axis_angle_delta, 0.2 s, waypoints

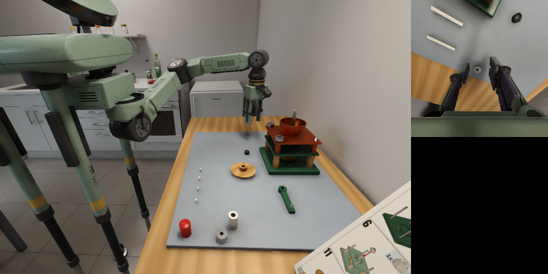R 705 183 120, 0 0 -100, -89 -45 0, 42. Base. Camera 551 -617 429, -7 89 -45, 100 6 -4

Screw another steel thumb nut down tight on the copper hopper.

position: -0.9 2.7 -2.4; rotation: 0.00 0.00 1.00 25.5
base: 0.0 0.0 0.0
